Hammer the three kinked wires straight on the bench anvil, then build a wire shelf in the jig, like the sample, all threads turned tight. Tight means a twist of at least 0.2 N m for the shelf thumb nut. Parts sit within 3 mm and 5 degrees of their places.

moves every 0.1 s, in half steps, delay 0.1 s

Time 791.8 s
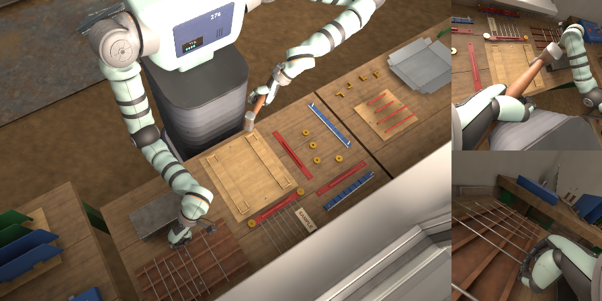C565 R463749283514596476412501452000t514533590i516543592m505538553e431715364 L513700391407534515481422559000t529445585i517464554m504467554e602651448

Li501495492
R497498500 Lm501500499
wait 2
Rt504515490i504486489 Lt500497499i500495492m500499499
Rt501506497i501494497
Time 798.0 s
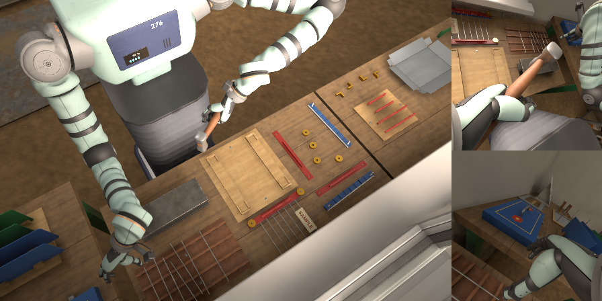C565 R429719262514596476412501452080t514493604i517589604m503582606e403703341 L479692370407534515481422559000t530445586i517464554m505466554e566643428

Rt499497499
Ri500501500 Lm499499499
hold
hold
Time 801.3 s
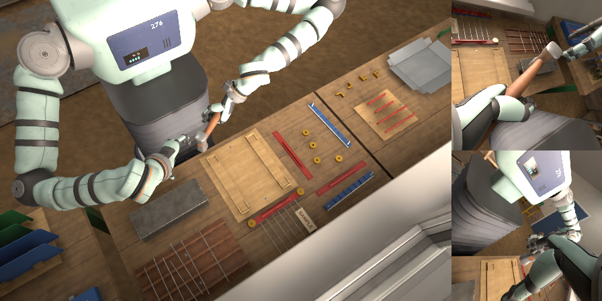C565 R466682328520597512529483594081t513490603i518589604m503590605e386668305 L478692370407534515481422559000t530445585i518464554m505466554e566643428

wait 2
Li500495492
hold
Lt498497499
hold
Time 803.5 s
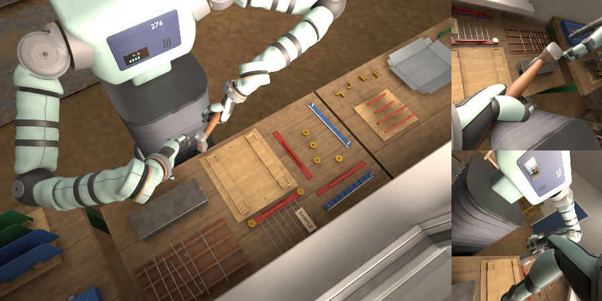C565 R466682328520597512529483594081t513490603i518589604m503590605e386668305 L478692370407534515481422559000t530445586i517464554m505466554e566643428

Li501496492
Lm500500499
hold
hold
hold
hold
hold
hold
hold
Li501496491
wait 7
Li501495492m500501499
hold
hold
hold
hold
Lm500500499
hold
Li500495492m500499499
hold
L507508499496502498500
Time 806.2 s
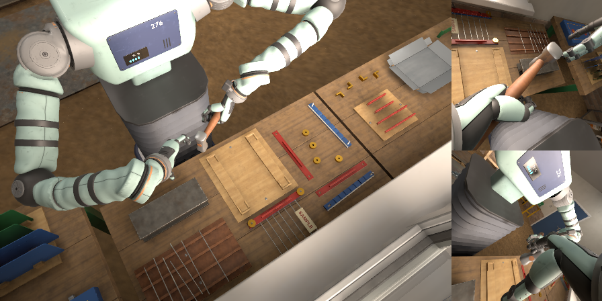C565 R466682328520597512529483594081t513490603i518589604m503590605e386668305 L478692370407534515481422559000t530445586i517464554m504466554e566643428

L523524495490504498500
L541544492483508496500
L556560487479510495500
L555558480475514493500i501495492
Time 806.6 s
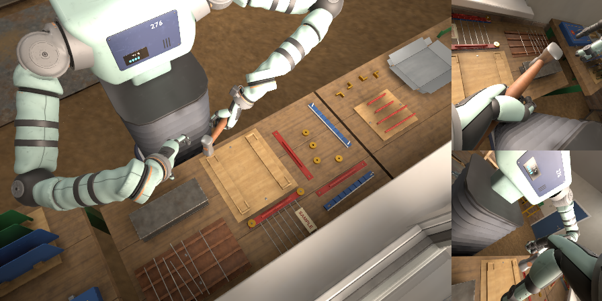C565 R466682328520597512529483594081t513490603i518589604m503590605e386668305 L487702367409537517483428568000t530445586i517464554m504466554e566648433

L547548474469516490500
L528530469468518489500
L512512465469520487500
L503500465470520484500
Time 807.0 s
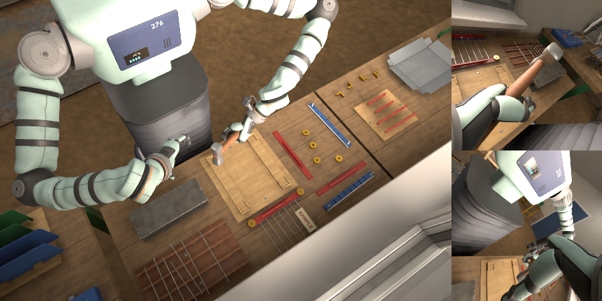C565 R466682328520597512529483594081t513490603i518589604m503590605e386668305 L495711361415548521490446583000t530445586i517464554m504466554e564654433

L500498465468518486500
L503498465469518487500
L504500466469518487500
L502500466469520487500
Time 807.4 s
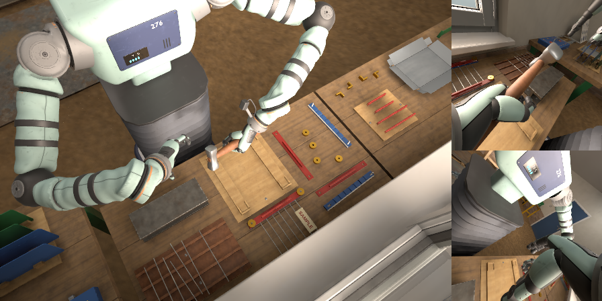C565 R466682328520597512529483594081t513490603i518589604m503590605e386668305 L496711353422559521497464593000t530445586i517464554m504466554e563657429

L502498466469520487500i502495492
L502498466469518487500m501500499
L500498467469518487500
L500500467472518487500i501495492
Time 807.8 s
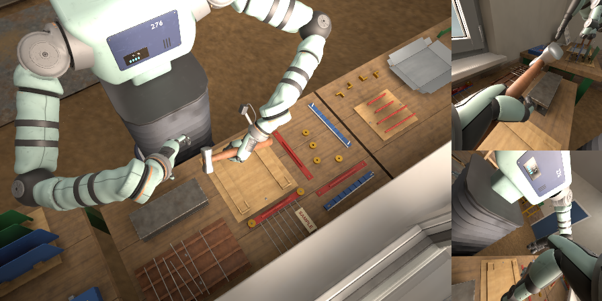C565 R466682328520597512529483594081t513490603i518589604m503590605e386668305 L497713344433572517511488599000t530445586i518464554m505466554e561662424

L502500466472518487500
L502500466469520487500m500500499
L503500468469520487500
R506502500 L501500469471518489500i500495492
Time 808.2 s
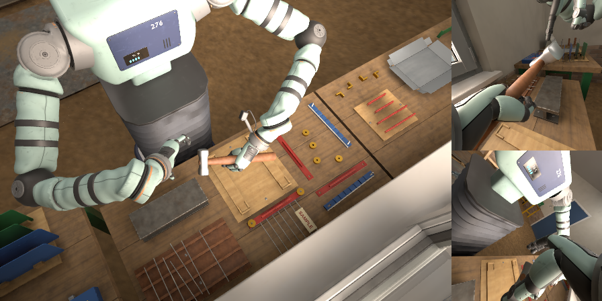C565 R466682328520597512529483594081t513490603i518589604m503590605e386668305 L498714336443582510526507596000t530445586i518464554m505466554e558667420

R516510497 L501498469471518489500
R526518493 L503500468471518489500
R534526490 L503500468471518489500
R532524490 L503500468469520487500m499500499
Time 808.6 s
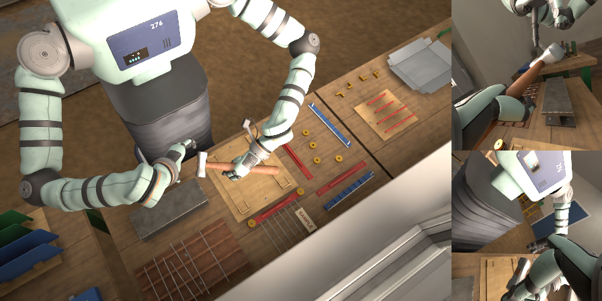C565 R470685326520597512529483594081t513490603i518589604m503590605e389669305 L499715329450587500539522589000t530445586i517464554m505466554e555672418

R524518494 L503500468471520486500
R514510498 L501500469472518487500
L501500469471518489500
L501500469472518487500
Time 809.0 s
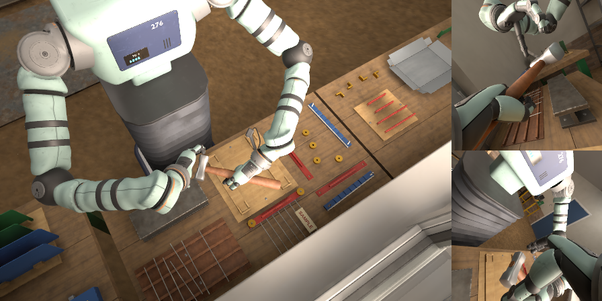C565 R475690325520597512529483594081t513490603i518589604m503590605e394671307 L500716321458590488555536576000t529445586i517464554m504466554e551677413

L501500472474518489500
L501508477479514492500m501500499
L501522486487508495500i502495492
L499518496494504497500
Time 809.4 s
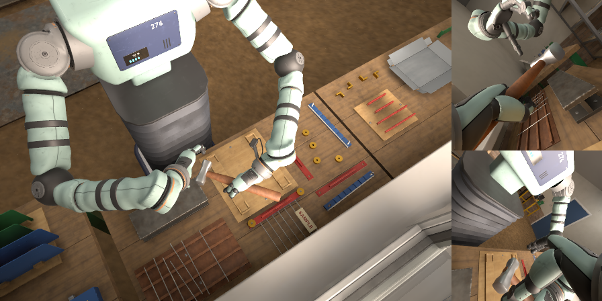C565 R475689325520597512529483594081t513490603i518589604m503590605e394671307 L500719315463590476566543561000t529445586i517464554m504466554e545682409

L499506501
Li501495492
hold
hold
L500494503503500503500
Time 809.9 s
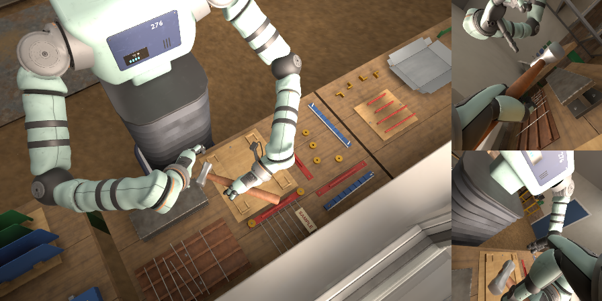C565 R475689325520597512529483594081t513490603i518589604m503590605e394671307 L501721314464590475568543560000t529445586i518464554m505466554e543684409

hold
hold
Li500495492
hold
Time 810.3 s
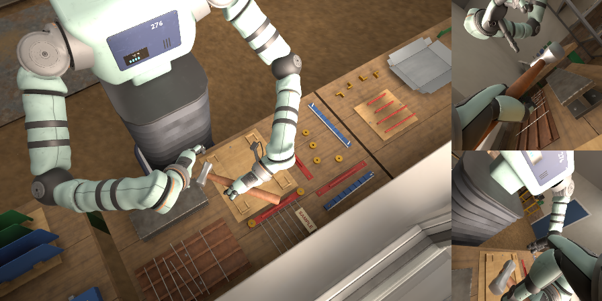C565 R475689325520597512529483594081t513490603i518589604m503590605e394671307 L501721314463590476567543560000t529445586i518464554m505466554e543684408

R500498500t500507501i500495501m500497500
R510504499t500513501i500490501m500491500
R523514498t499516501i500486501m500487500
R534522496t499513500i500488500m500487500 Lm499500499
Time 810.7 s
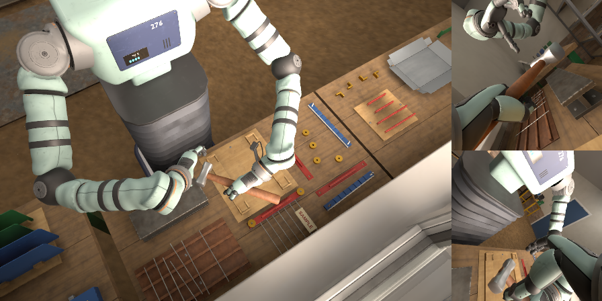C565 R478691324520597512529483594066t513501604i517579605m503581605e397672307 L501721314463590476567543560000t529445586i517464554m505466554e543684408

R541526495t500506500i500489500m500488500
R536524495t500506500i500496500m500495500 Li501495492
R526516496i500496500m500495500 Lm500500499
R513508499t500505500i500499500m500499500
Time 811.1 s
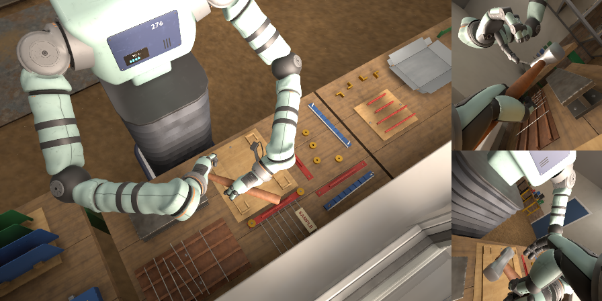C565 R486697323520597512528483594048t513510604i517570605m503571605e404673309 L501721314463590476567543560000t529445586i517464554m504466554e543684408

Rt501512499i500493500m500497500
Rt501500500i500499500m501500500
Rt500497500m500498500 Lm501500499
L499496501i502495492
